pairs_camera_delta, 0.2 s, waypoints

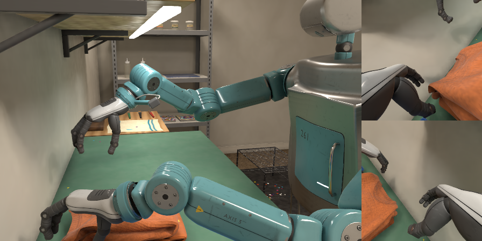R -215 71 745, -19 97 14, -88 -10 -47, 60, tips 15 9 125, 21 84 126, 4 84 125. L -197 215 530, -46 84 27, 88 48 0, 60, tips 15 -9 125, 21 -84 125, 4 -84 125. Base. Camera 414, 0 -97 -24

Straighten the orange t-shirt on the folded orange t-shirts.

R: grip=+1 thumb thumb_x=+0 thumb_y=+0 thumb_z=+0 index index_x=+0 index_y=+0 index_z=-1 middle middle_x=+0 middle_y=+1 middle_z=+0 | L: position x=-1 y=+11 z=+2 grip=-1 thumb thumb_x=+0 thumb_y=+0 thumb_z=+0 index index_x=+0 index_y=+0 index_z=+0 middle middle_x=+0 middle_y=+0 middle_z=+0 | base forward=+0 left=+0 turn_left=+0.0
